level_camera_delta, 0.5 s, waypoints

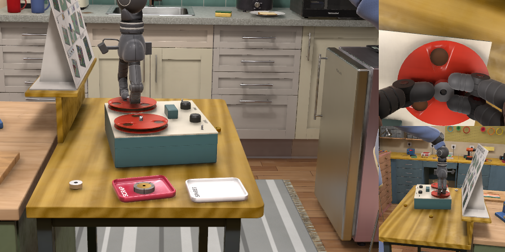R -139 413 1576, 0 100 -1, -24 1 97, 15, tips 0 -20 157, 15 17 159, -15 17 159. Base. Camera 512, 1 29 96, 100 -2 0

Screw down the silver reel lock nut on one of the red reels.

R497500500501611499485t500507497i500494498m500492497 B500500500
